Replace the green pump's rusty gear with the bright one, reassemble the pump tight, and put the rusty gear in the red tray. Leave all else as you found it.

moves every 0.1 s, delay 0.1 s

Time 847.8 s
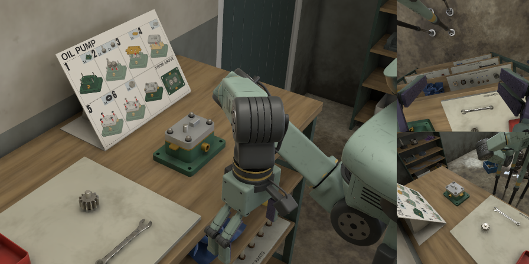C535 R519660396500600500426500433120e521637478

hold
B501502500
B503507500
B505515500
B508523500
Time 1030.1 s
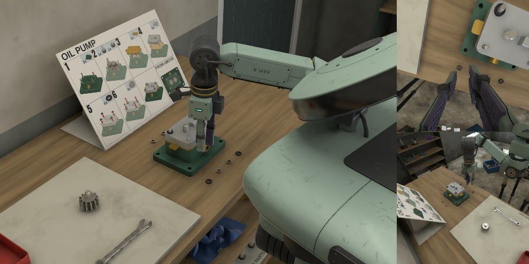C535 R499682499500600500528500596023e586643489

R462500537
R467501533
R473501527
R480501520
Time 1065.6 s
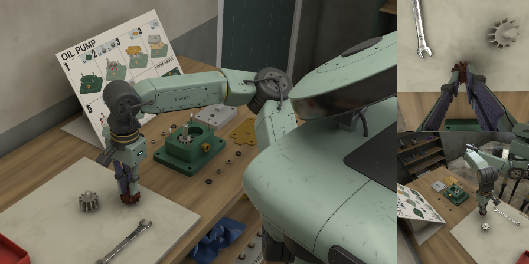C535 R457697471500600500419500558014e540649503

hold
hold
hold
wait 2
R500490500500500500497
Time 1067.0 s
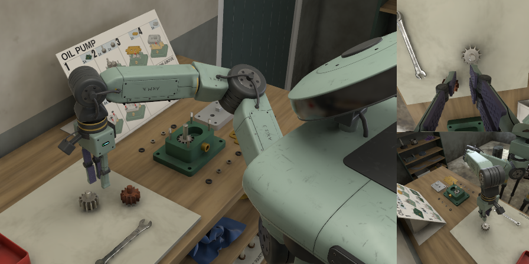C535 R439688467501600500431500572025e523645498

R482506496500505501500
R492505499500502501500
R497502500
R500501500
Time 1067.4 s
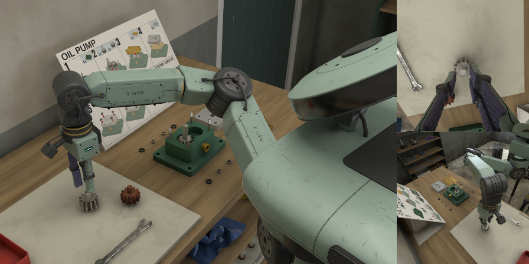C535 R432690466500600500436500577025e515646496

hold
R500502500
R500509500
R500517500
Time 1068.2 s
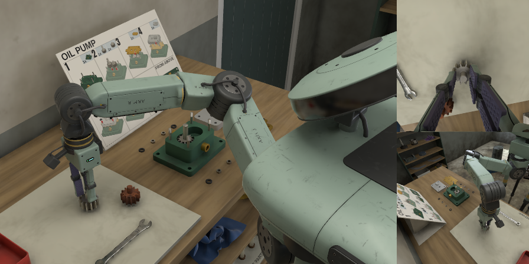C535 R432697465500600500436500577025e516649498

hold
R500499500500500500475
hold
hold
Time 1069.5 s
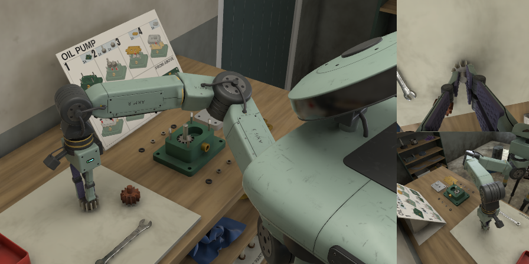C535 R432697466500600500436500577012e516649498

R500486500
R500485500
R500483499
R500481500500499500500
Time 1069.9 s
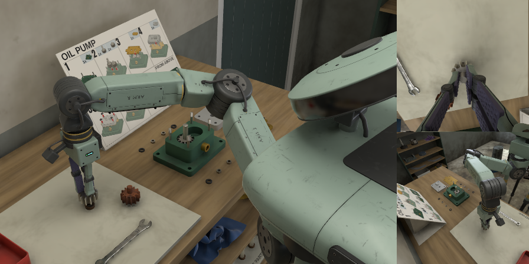C535 R432692466500600500436500577012e515647497

R500476500
R501470500500498500500
R503463503500497500500
R507460508500497500500
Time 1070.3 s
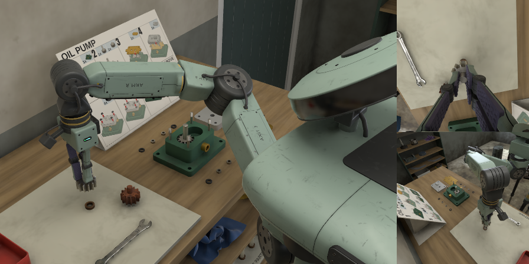C535 R432681466500600500434500575012e515643495

R518467518500497500500
R529478529501497500500
R536490536500496500500
R536497537500496500500
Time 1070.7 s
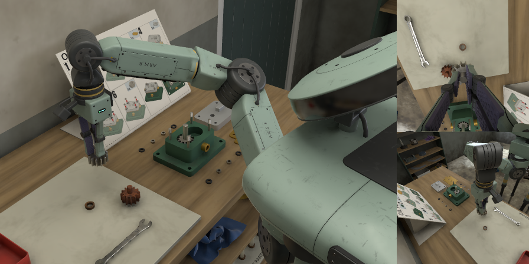C535 R441669475499600500430499572012e522639495

R537500538500497499500
R537500538500497499500
R537499539500496499500
R536499538500496500500
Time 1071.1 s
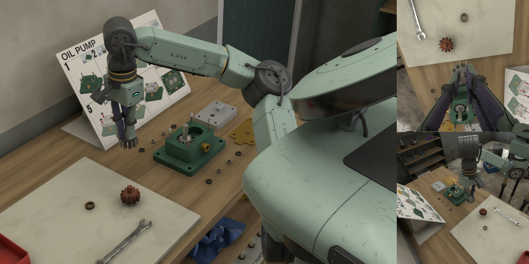C535 R457669491500600500427500568012e538643500

R536500537500497500500
R537500538500497500500e537498497
R537499538500497499500e536494494
R538498538501496499500
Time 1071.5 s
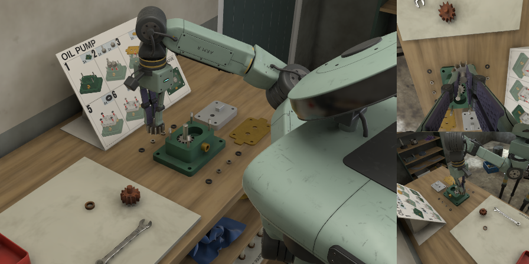C535 R473669507500600500423500564012e553646501

R536499537501496500500
R535500536500497500500e527497492
R531501532500498500500e523494491
R526503526501498500500e517500495
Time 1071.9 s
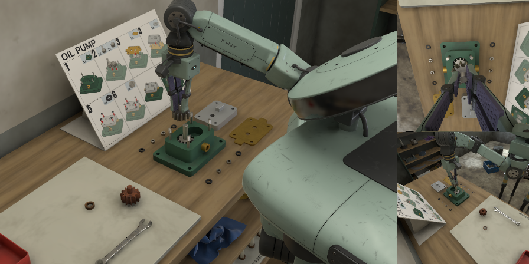C535 R488669523500600499420500560012e566646499

R518509519501498500500e512507500
R512515513500498499500e509509501
R505519505
R502522501
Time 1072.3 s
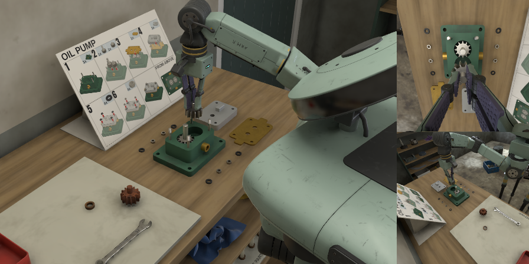C535 R495674530500600500419500558012e572648498

R500522500
R500520500e507503499
R500513500
hold
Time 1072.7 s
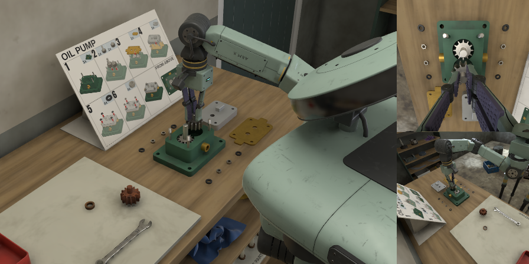C535 R495683530500600500418500558012e574651499

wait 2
R499499499
R499500499
R499504499
R500508500
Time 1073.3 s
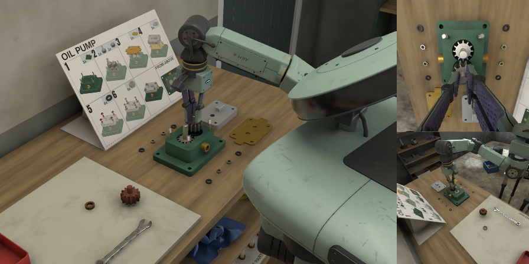C535 R495684530500600500418500558012e575651498

R500510500
R500509500
R500506500
hold
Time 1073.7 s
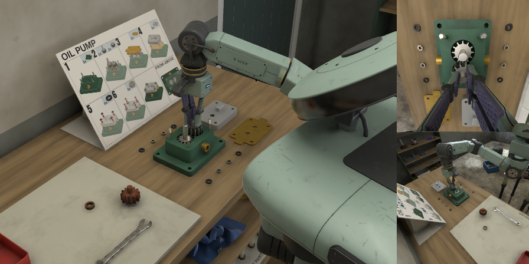C535 R495688530500600500419500558012e576653499

hold
hold
R500503500
R500507500
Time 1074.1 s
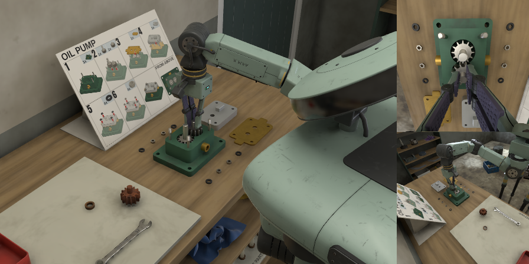C535 R495688530500600500419500558012e576653499

R500510500
R500508500
R500505499
hold
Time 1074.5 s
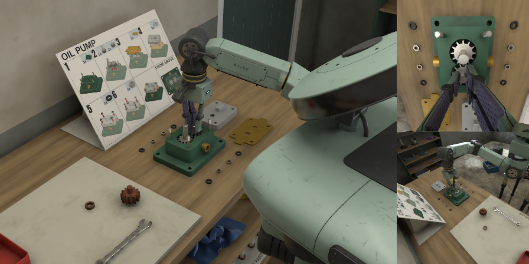C535 R495692530500600500419500558012e576655499

hold
hold
R499499499500499501512
hold
hold
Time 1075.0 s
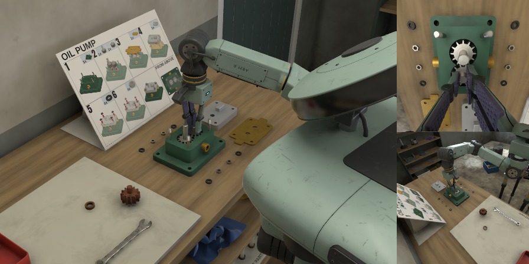C535 R495693530500600500418500558012e577656499

hold
hold
hold
hold
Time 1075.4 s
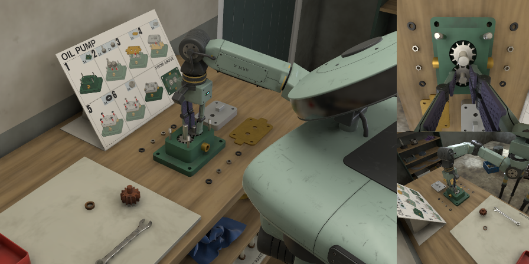C535 R495692530500600500418499557024e577656499

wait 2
R500491501
R500481501
R500473500
R502473500500500499540
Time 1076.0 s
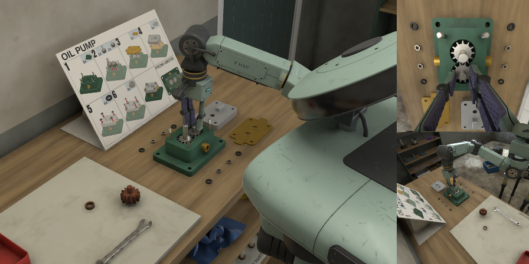C535 R495689530499600500418499557024e576654499

R513479506500500499540
R525488514500500500540
R538495521500501500540
R543499523500501500540e524502490
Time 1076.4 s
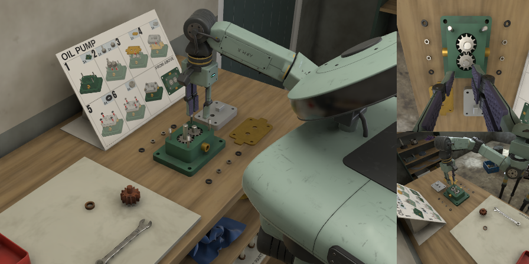C535 R500680533500600500418500557038e577650497

R548500526500500500540e526493484
R550500527500500500540e524493484
R551500527500500500540e520499488
R549505526
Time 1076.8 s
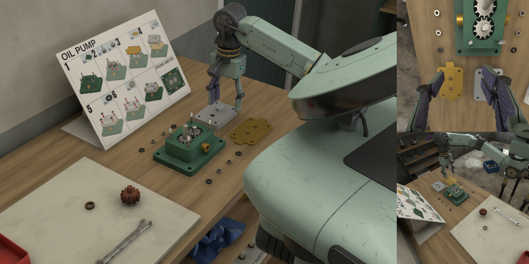C535 R520679543500600500418500558073e588649491

R540520522
R528537515
R514545508e515515496
R505545503e511507495
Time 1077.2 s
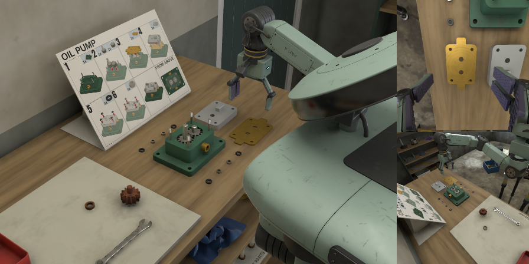C535 R537687552499600500418500558104e595655489

R501537500
R500528499
R500515500
R500504500
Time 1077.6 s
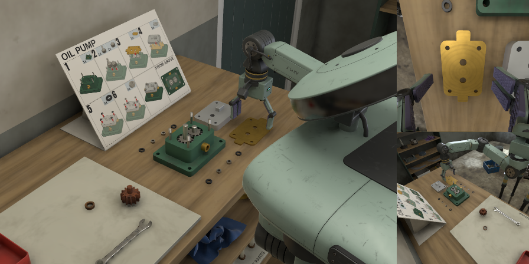C535 R538704553500600500418500558104e599659488

hold
R499500500
R499502500500501500500
R500508500
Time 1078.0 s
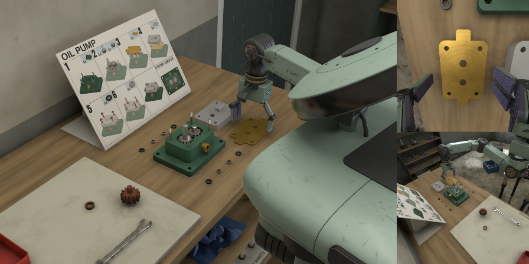C535 R538705553500600500418500558104e599659488

R501513500
R500514500
R500512500
R500507501
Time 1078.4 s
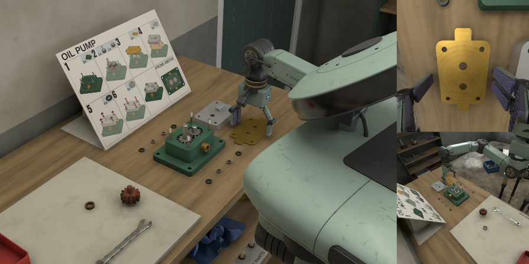C535 R538709553500600500419500558104e600662488

hold
hold
R500499499500500500460
R500500499500500500460
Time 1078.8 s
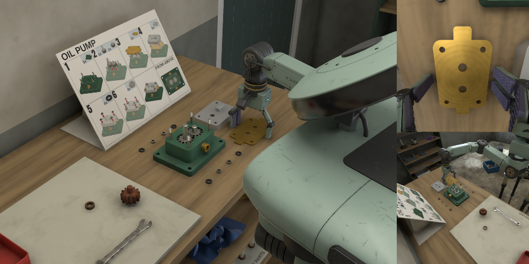C535 R538711553500600500419500558104e600663488

R500500500500500500460
R500500500500500500460
R499501501500500500460
R499503501500500500460
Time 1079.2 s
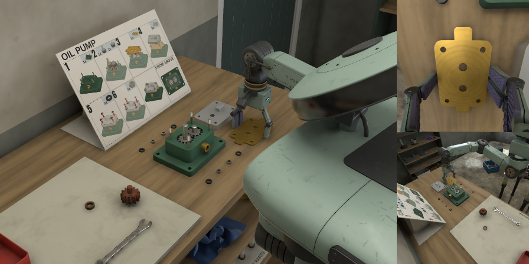C535 R539710553500600500419500558090e600662488

R499503501500500500490
R499503500500500500490
R499503500500500500490
hold
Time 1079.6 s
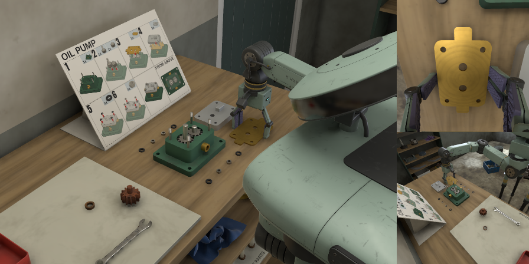C535 R539710553500600500419500558090e600662488

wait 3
R499494501
R499485501
R500474500
R501467499
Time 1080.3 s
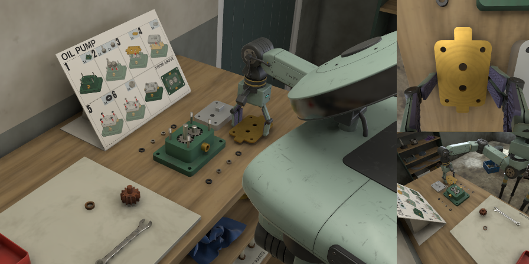C535 R538707553500600500419500558090e599661488

R500464500
R499463500
R497459498
R492457495
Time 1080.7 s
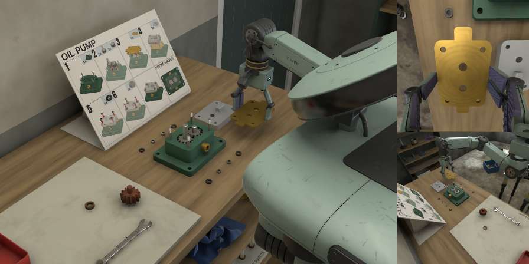C535 R538692553500600500419500558090e597654487

R479465488
R467477480
R458488475
R456495474
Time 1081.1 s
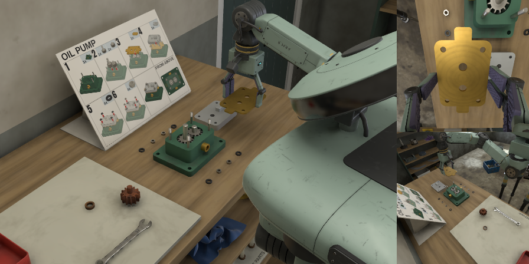C535 R528679547500600500419500558090e591647488

R455499473
R455499473
R456499474e479491506
R456499475e478491506
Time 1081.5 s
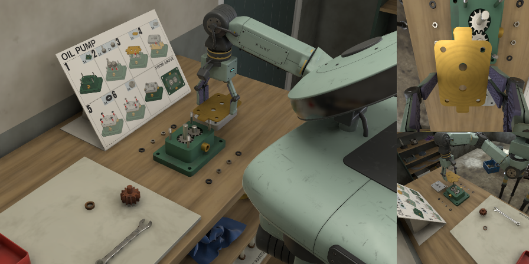C535 R509679535500600500419500558090e584644491

R463500478e480494506
R470502482e484497505
R481506489e490500504
R490509494e496502503
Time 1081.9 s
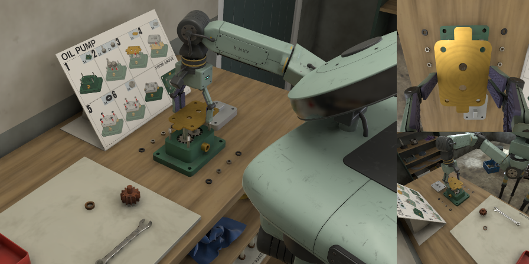C535 R494680527500600500419500558090e575641493

R496506497e499502501
R499501499e500501500
R500498500500499500500
hold
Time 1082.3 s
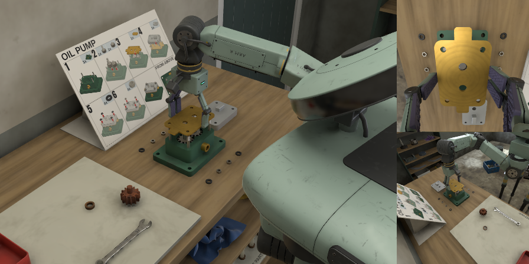C535 R492682526500600500419500558090e574642494

hold
R501499500
R501500500500499500500
R501503500
R500506500
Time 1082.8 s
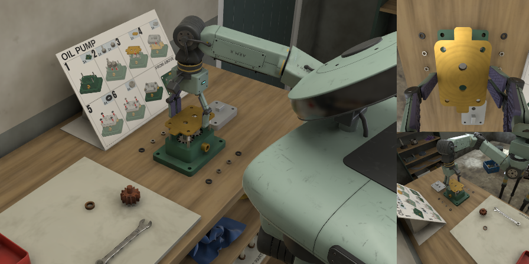C535 R492683526500600500418500557090e574642494

R500508499
R500508499
R500505500
hold
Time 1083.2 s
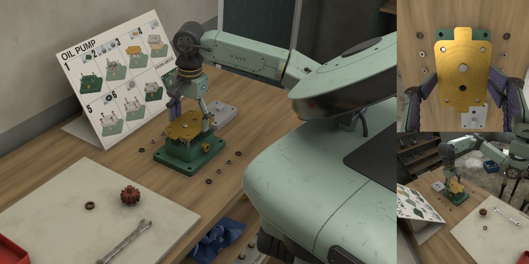C535 R492686526500600500418500557090e575644495

hold
hold
R500504500
R500510500
R501513500
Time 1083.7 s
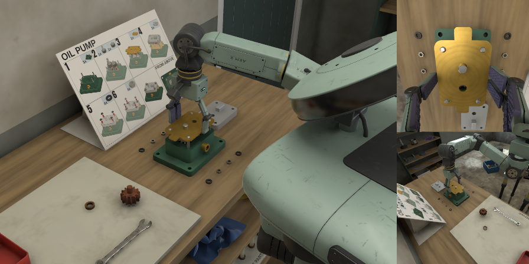C535 R492688526500600500418500557090e575644495

R501511500
R500511500
R500511500
R500507499
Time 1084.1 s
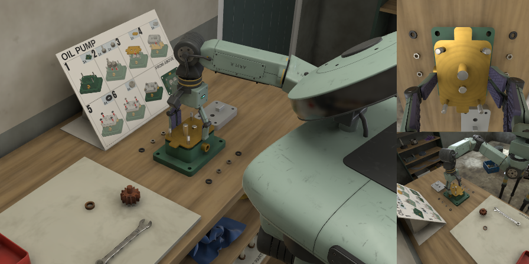C535 R492694526500600500418500557090e576647496

hold
hold
hold
R500501500500500500512
hold
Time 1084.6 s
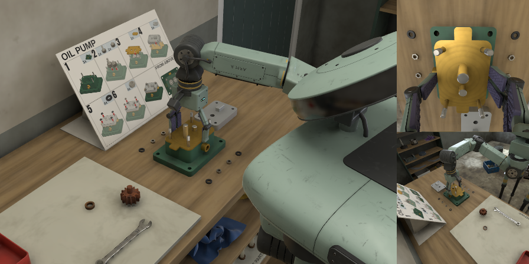C535 R492695526500600500418500557090e576647496

hold
hold
hold
hold
R500490500
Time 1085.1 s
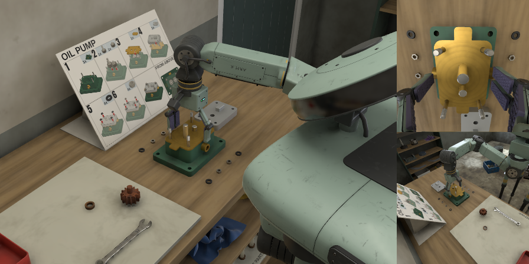C535 R492695526500600500418500557102e576648496

R500480500
R500473500500500500503
R501473502
R505475511
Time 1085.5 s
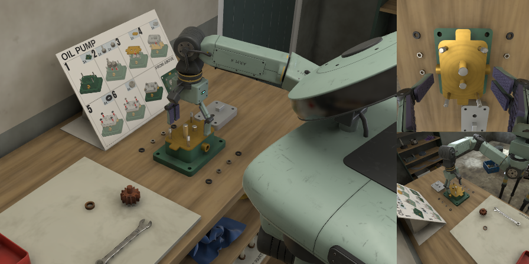C535 R492688526500600500418500557103e575645495

R509481521
R514489534
R518497543
R520500549
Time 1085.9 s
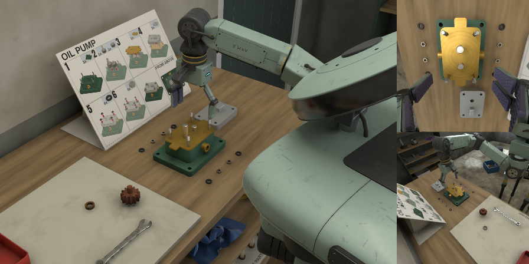C535 R496680534500600500418500557105e573643495

R521500550
R522500552
R522503551
R520514546
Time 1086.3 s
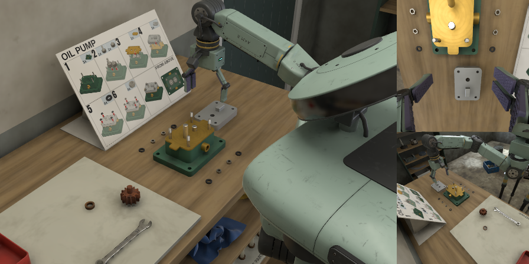C535 R505679555500600499418500557105e569646498

R516527538
R509537524
R504541511
R501536503
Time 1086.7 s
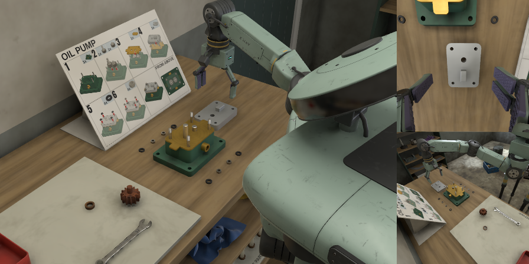C535 R511689571500600499418501557105e564652502

R500528500
R500515500501501500500
R500505500
hold
